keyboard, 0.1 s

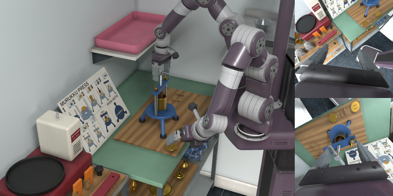R 64 944 1834, -1 100 1, -60 0 -80, 80. L 122 919 1260, -41 73 54, 91 26 32, 94. Base. Camera 1269, 0 50 86, 100 0 0

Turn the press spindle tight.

R> a4 s11 q1 x1
